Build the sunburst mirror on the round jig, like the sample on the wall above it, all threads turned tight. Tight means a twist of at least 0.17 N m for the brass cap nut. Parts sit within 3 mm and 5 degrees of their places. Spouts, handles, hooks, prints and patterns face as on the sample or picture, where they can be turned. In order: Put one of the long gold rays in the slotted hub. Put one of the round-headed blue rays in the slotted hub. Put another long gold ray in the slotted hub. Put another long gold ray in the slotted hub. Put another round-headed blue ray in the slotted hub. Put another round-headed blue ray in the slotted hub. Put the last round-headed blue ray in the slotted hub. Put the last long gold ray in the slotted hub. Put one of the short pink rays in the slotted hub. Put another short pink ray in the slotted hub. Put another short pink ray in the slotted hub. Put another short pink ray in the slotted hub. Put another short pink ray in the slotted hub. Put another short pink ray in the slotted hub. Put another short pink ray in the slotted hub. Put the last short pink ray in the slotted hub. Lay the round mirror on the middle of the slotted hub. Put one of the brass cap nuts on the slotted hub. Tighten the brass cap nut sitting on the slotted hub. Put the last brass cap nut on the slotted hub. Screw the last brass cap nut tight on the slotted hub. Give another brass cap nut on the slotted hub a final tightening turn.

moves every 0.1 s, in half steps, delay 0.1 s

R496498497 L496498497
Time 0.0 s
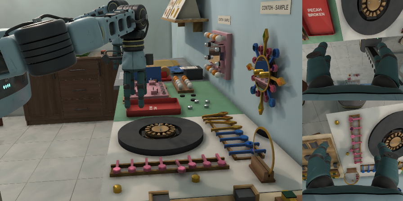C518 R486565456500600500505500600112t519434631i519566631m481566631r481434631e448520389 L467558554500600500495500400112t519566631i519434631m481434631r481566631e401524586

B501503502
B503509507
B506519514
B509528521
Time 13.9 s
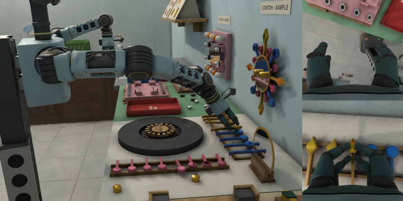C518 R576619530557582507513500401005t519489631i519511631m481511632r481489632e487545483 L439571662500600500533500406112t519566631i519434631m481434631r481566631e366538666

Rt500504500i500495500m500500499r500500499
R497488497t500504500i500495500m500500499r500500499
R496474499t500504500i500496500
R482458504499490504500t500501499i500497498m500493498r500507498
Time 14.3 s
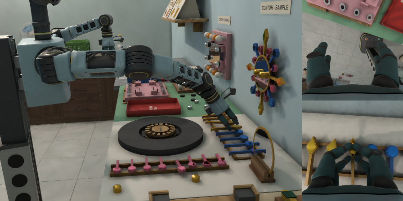C518 R575618530557582507513500401000t519493631i519507631m481512631r481489631e487544483 L439571662500600500533500406112t519566631i519434631m481434631r481566631e366538666

R466450511499480509500t500504498i500492496m500488496r500512496
R440444521497464516500t500501499i500496498m500492498r500508498
R419444530494450521500
R393448540490434522500t500501499
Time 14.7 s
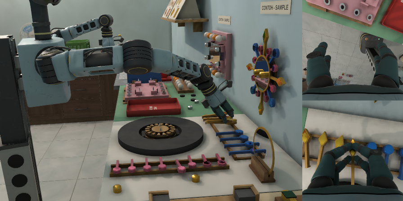C518 R568610533549586514528500404000t519493631i519506631m481510632r481490632e485539476 L439571662500600500533500406112t519566631i519434631m481434631r481566631e366538666

R374458547490424520500
R361472551490418516500r500507497
R355486553494414513500
R353500551498412507500
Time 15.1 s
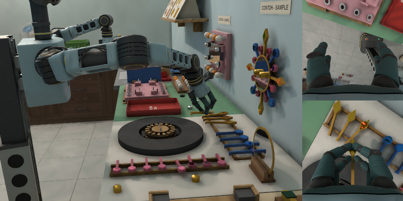C518 R543605543530591529571499430000t519492630i519506631m481510632r481490632e483535468 L439571662500600500533500406112t519566631i519434631m481434631r481566631e366538666

R352510549503412501500e487506460
R349520546510414497500e487512460
R350528544515414495500
R361530538520420496500
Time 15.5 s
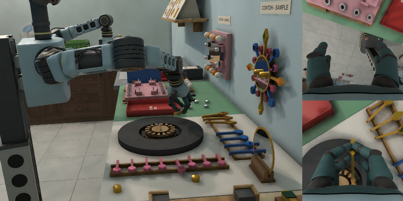C518 R522607550516590541594499466000t519492630i519506631m481510632r481490632e480536461 L439571662500600500533500406112t519566631i519434631m481434631r481566631e366538666

R378528533522430497500
R403524525523444499500
R426520517520458502500
R455512510513474502500
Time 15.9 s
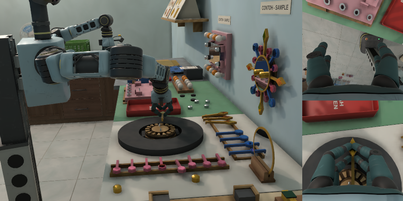C518 R503612555499583555600500502000t519492630i519506631m481510632r481490632e479542456 L439571662500600500533500406112t519566631i519434631m481434631r481566631e366538666

R476506504
hold
hold
hold
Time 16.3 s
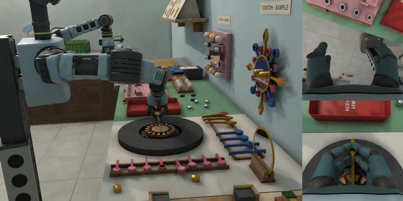C518 R501612556497582557600500505000t519492630i519506631m481510632r481490632e479544455 L439571662500600500533500406112t519566631i519434631m481434631r481566631e366538666

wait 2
R500508500
R500514500
R498520501
R497520499
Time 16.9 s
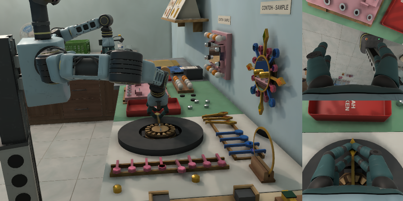C518 R501614556497582557600500505000t519492630i519506631m481510632r481490632e479544456 L439571662500600500533500406112t519566631i519434631m481434631r481566631e366538666

R497516499
R499510498m500493497
Rt500499500i500500499m500496498r500504498
Rt500496500i500505500m500501499r500499499
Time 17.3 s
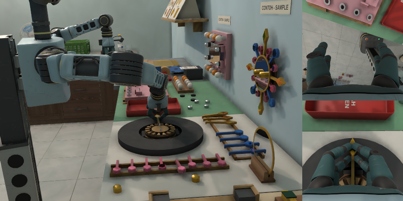C518 R501615556497582557600500505000t519492630i519506631m481510632r481490632e479545456 L439571662500600500533500406112t519566631i519434631m481434631r481566631e366538666

Rt500494501i500508501m500504500r500495500
Rt500494501i500508501r500495500
Rm500505500r500494500
Rm500506501
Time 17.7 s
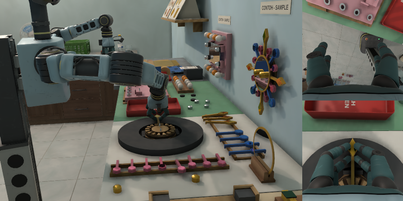C518 R501616556497582557600500505010t519486631i519513631m481511630r481489630e479545456 L439571662500600500533500406112t519566631i519434631m481434631r481566631e366538666

Rm500506501r500495501
Rm500506502r500495502
R499500498m500506502r500495502
R499494498m500507502
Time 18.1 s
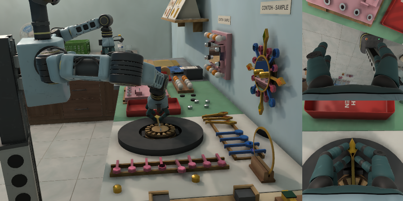C518 R501616556497582557600500505013t519485631i519514631m481513630r481487630e479545456 L439571662500600500533500406112t519566631i519434631m481434631r481566631e366538666

R499486498r500495502
R499476498t500498500i500502500m500507502r500493502
R497466499m500502500r500498500
R499462496m500499500r500501500
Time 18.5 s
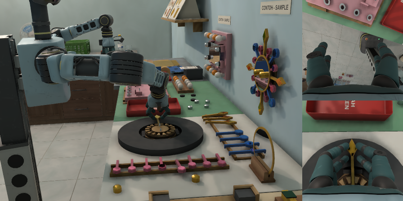C518 R501612556497582557600500505016t519484631i519516631m481520632r481481632e479544456 L439571662500600500533500406112t519566631i519434631m481434631r481566631e366538666

R512464486496508499500m500497499r500503499
R529470474489518499500e497476499
R555482455482534502500e498472501
R575492440477546501500e499472503
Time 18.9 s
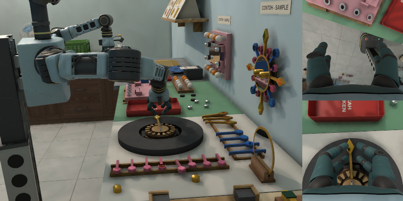C518 R506608553502585553600500497017t519483631i519516631m481517631r481483631e478541454 L439571662500600500533500406112t519566631i519434631m481434631r481566631e366538666

R597500423474558504500e499476504
R616502408473568507500e499480504
R625502397475574508500e503486510
R629500392478576509500e504488511
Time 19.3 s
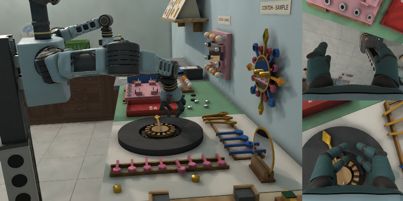C518 R524608539514592537593501462017t519483631i519516631m481517631r481483631e478537455 L439571662500600500533500406112t519566631i519434631m481434631r481566631e366538666

R630500389483578507500e507492517
R630500387487578506500
R629500385492578502500
R627500384497578499500
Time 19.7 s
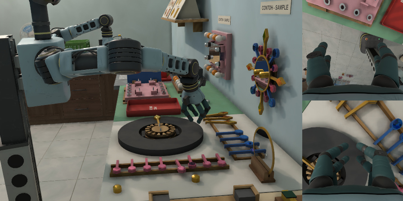C518 R546608520522595522568501426017t519483631i519516631m481517631r481483631e479537457 L439571662500600500533500406112t519566631i519434631m481434631r481566631e366538666

R626504382500578494500
R622510383503576491500
R612516391504570486500
R597520404503562484500
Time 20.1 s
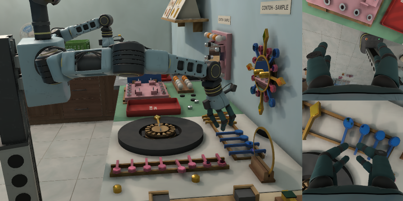C518 R566610501532594511531501405017t519483631i519516631m481517631r481483631e481540462 L439571662500600500533500406112t519566631i519434631m481434631r481566631e366538666

R576520423501550483500
R555518442500538485500
R533512466499524490500
hold
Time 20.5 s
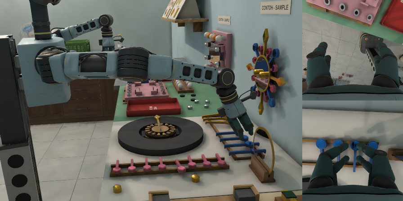C518 R577613491541591503507500400017t519483631i519516631m481517631r481483631e483544466 L439571662500600500533500406112t519566631i519434631m481434631r481566631e366538666

hold
hold
hold
hold
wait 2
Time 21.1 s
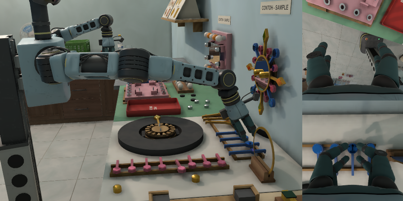C518 R578613490542591502505500400017t519483631i519516631m481517631r481483631e484545467 L439571662500600500533500406112t519566631i519434631m481434631r481566631e366538666

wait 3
R496508501
R496520501
R496530501
R496532499t500506500i500494500m500495500r500505500
R496528499
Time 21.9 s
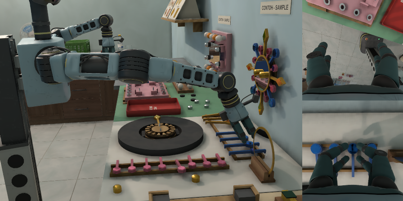C518 R578616490542591502505500400017t519483631i519516631m481517631r481483631e484547468 L439571662500600500533500406112t519566631i519434631m481434631r481566631e366538666

R496518499t500506500i500494500m500495500r500505500
R497510499t500506500i500494500m500495500r500505500
Rt500506500i500494500m500495500r500505500
Rt500506500i500494500m500495500r500505500
